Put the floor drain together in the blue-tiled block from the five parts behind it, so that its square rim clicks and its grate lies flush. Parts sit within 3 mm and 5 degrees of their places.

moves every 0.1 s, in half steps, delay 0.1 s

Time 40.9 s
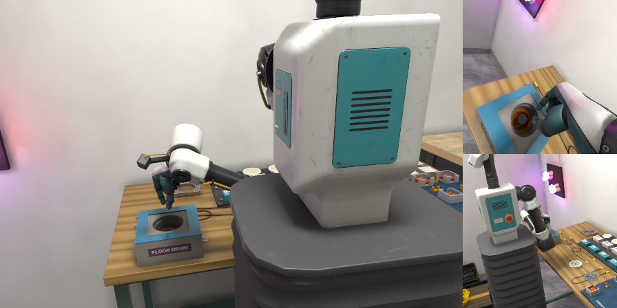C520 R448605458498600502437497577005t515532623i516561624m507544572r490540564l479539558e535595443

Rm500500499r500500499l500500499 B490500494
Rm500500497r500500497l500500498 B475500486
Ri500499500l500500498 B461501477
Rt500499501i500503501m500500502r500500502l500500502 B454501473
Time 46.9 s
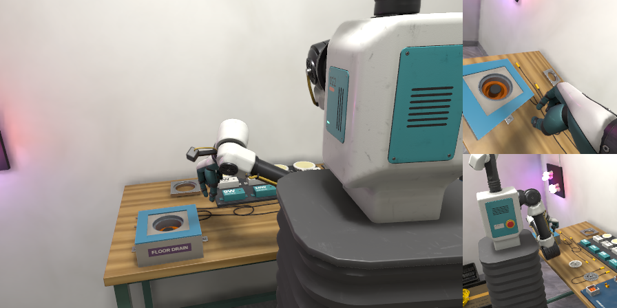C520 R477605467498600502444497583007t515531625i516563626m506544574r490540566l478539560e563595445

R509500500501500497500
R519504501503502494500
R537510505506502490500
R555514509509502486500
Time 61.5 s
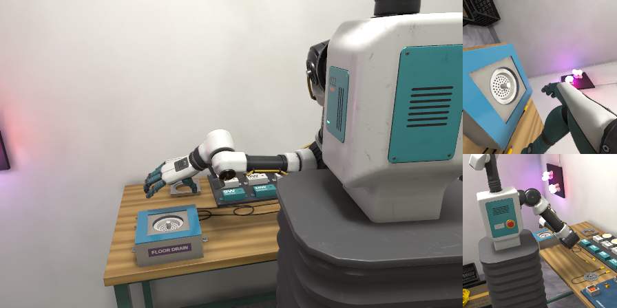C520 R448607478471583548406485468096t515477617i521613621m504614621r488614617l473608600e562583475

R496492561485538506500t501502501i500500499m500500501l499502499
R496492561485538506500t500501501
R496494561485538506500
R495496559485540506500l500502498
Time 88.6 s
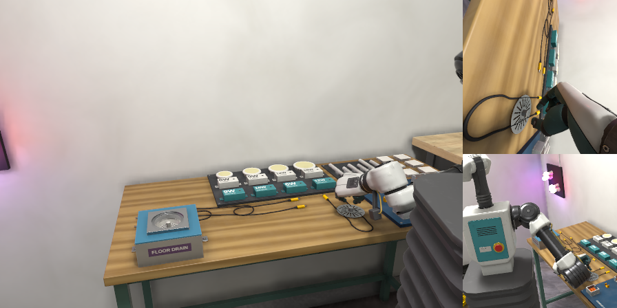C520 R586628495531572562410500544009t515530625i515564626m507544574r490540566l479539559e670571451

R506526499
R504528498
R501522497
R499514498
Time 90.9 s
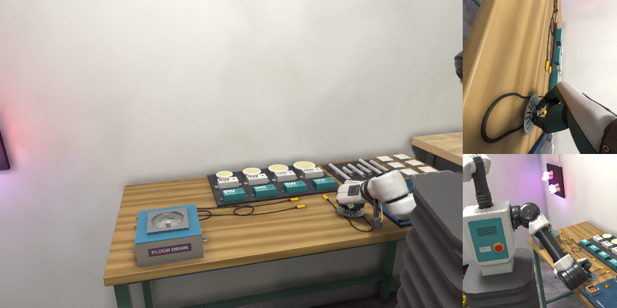C520 R588634495531572562410500544002t515534625i516559626m507544566r490540559l478540553e670573448

R497464499t500506498i501494498m500500501r499501500l500500501
R497468499i501493498m500500502r499501501
R496476497m500500502r500501502l501499502
R496484497t501508498
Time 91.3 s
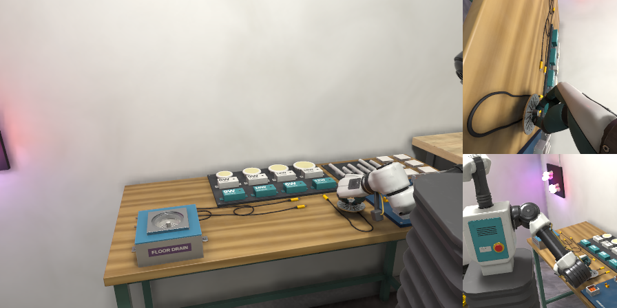C520 R588628495531572562410500544003t515534625i516559626m507544566r490541558l478541553e671570452

R499490498i501492498
R499494498t501509498i501491497r500500499
Ri501490497m500500499l500501499
Rt500509498r500500498
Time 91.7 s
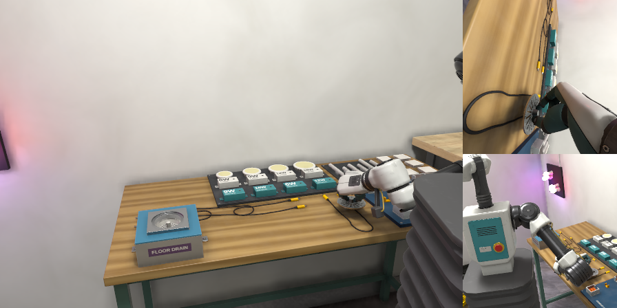C520 R588626495531572562410500544003t515534625i516559626m507544567r490542560l479540554e671568454

Rm500500498l500501498
R497496499
R497486499
R496474497
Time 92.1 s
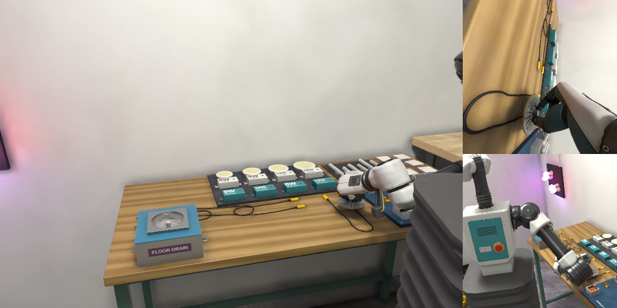C520 R588626495531572562410500544003t515534625i516559626m507544565r490542558l478541552e671568454

R486458494500498500500
R472446490502494499500
R446440483502486499500
R422440476500482500500
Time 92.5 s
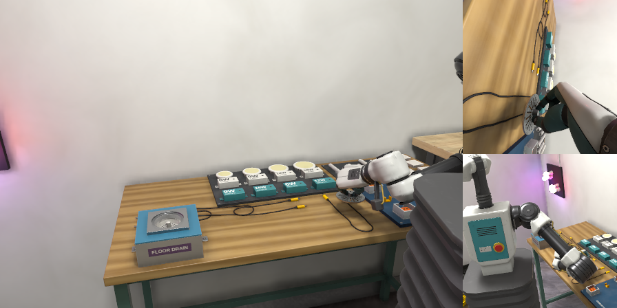C520 R586620494530572563410500543003t515534625i516559626m507544565r490542558l478541552e670565459

R404446469500478500500
R394452466500476500500
R386464465500474500500
R382476465500474500500
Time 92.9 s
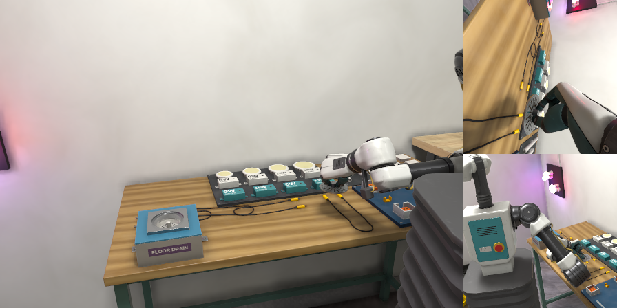C520 R566609489520572567404500528003t515534625i516559626m507544565r490542558l478541552e656583448

R382490465500474500500
R382496465500474500500
R382496465500474500500
R382496465500474500500
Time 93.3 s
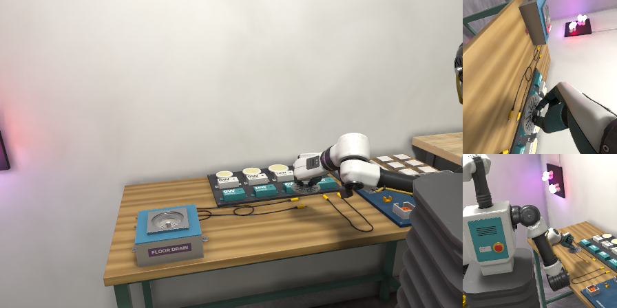C520 R546607483510572569401500514003t515534625i516559626m507544565r490542558l478541552e639593435

R382498465501474502500
R383498467501474502500
R385498466500474500500
R385496466500474500500
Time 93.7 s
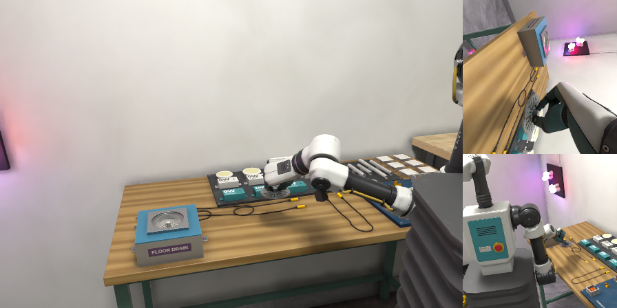C520 R522607477498572570400500497003t515534625i516559626m507544565r490542558l478541552e618597424

R385496466500474500500
R385496466501474502500
R385498466499476503500
R385498466498476501500
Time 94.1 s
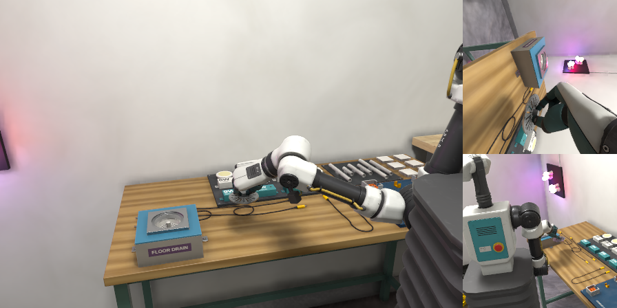C520 R499607471486572568402501479003t515534625i516559626m507544565r490542558l478541552e599595420

R386498468498474501500
R386500468500474500500
R387506467500474500500
R388510469501474502500
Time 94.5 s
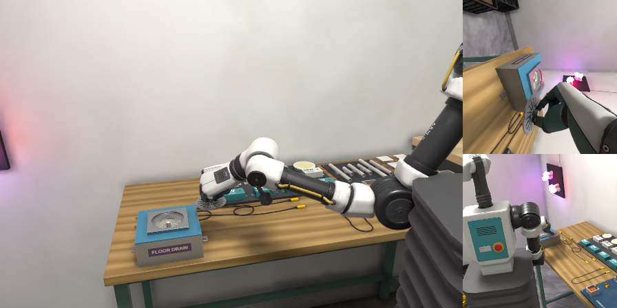C520 R476607464475572565407501463003t515534625i516559626m507544565r490542558l478541552e582588419

R399512472499478503500
R416514474498482501500
R438510481498486501500
R459508486500488500500
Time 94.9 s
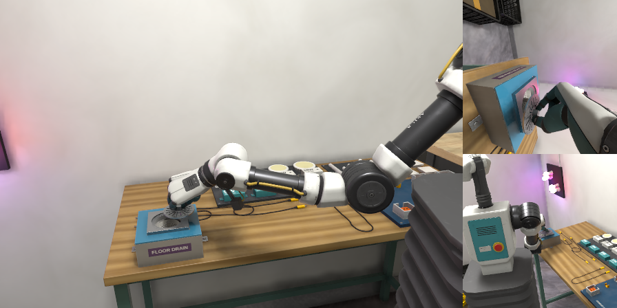C520 R453610458465572560414501449003t515534625i516559626m507544565r490542558l478541552e564576420

R477504492
R488500495
Rt501507498i501493498
R501498497499498503500m500500501r500500501l500499501
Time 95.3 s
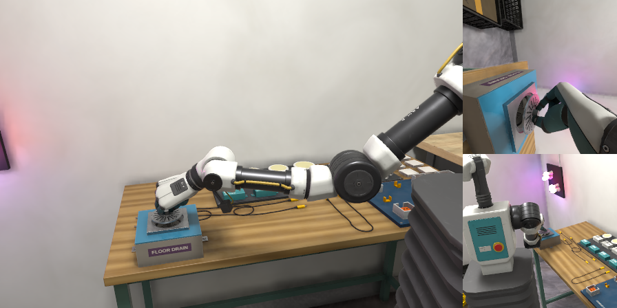C520 R448611457463572559416501445003t515534625i516559626m507544565r490542558l478541552e561573421

Rm500500502r500500502l500499502
hold
Rm500500502
hold
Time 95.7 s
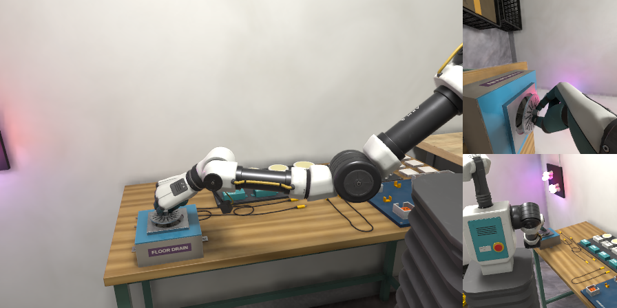C520 R448611457461572558417500445003t515534625i516559626m507544567r490542560l478540554e561573421

R504496498
R506496499
hold
hold
hold
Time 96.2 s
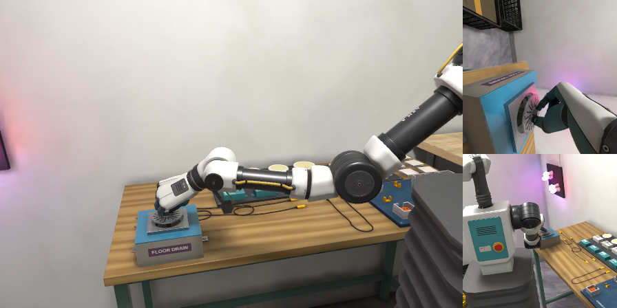C520 R448612457461572558417500445003t515534625i516559626m507544567r490542560l478540554e562574421

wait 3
R504500495
R504506495
R504512495
R503512496
R504510498
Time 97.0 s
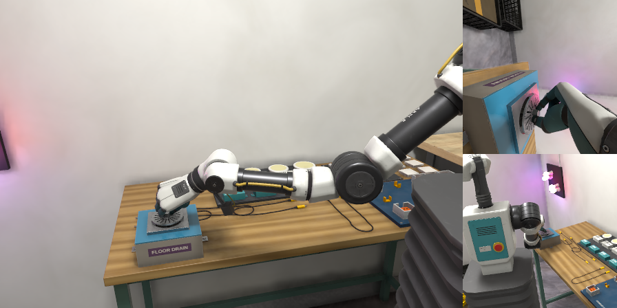C520 R449613457461572558417500445003t515534625i516559626m507544567r490542560l478540554e562574421

R504506498
hold
hold
hold
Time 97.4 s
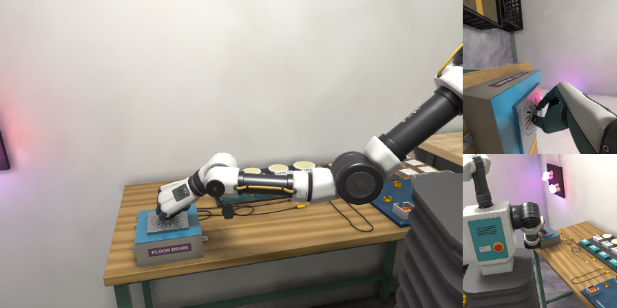C520 R449615457461572558417500445003t515534625i516559626m507544567r490542560l478540554e562574421

Rt500505499i501495499
Rt500502500i500498500
Rt500499500i500501500
Rt500497500i499503500
Rt500495499i499505499
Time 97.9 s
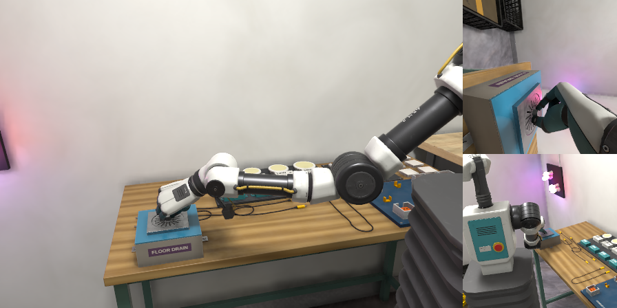C520 R449615457461572558417500445004t515533625i515560627m507544568r490542560l478540554e562574421

R501496497t500495499i499505499m500500502r500500502l500500502
Rt500497499i500503499r500498503l501498503
Rt500499500i500501500r500498504
R501494497t500501500m499500502l501499503
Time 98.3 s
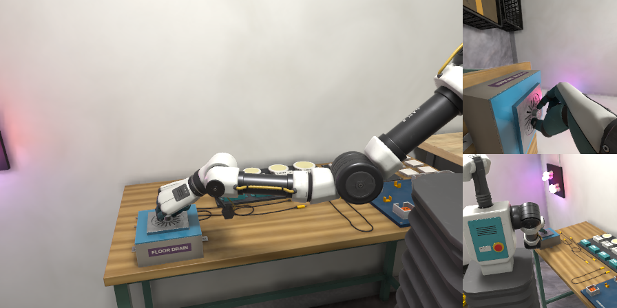C520 R449615457461572558417500445011t515528624i515565625m507544569r490541561l478540556e562574421

R501488497i500499500m499500502r500500502
R504476498t500495500i500505500r500500502
R512460496t500488500i500512500m500500502l500500501
R523448492m500500502
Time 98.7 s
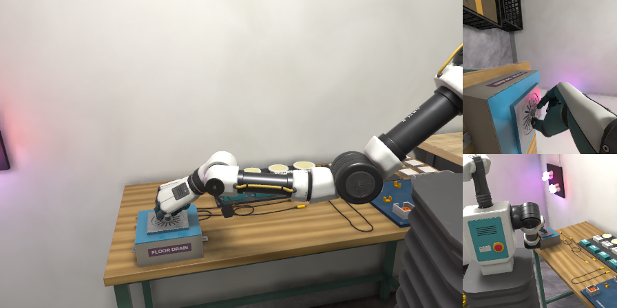C520 R449614457461572558417500445012t515528624i515566626m506544571r491540565l479539559e562574421

R543442487
R560444484m500500501
R564450484m500499501
R558456485m500499501
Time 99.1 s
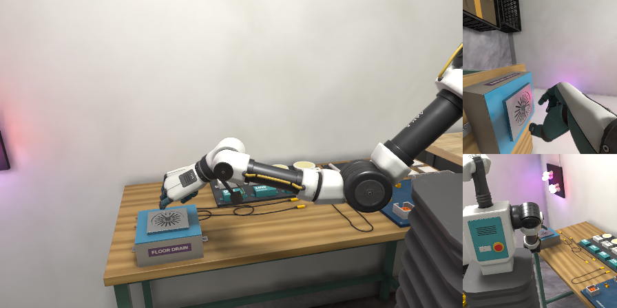C520 R456604455461572558417499445028t515517624i515577626m506544573r491540565l479539559e568579419

R544468488
R529476491
R518486495
R510488497
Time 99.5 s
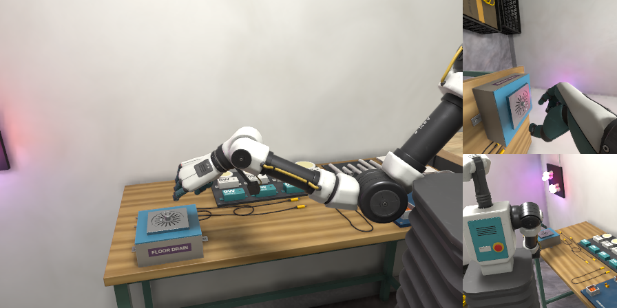C520 R465597453461572558417499445028t515517624i515577626m506543574r491540565l479539559e574583416

R505494497
R503494496
hold
hold
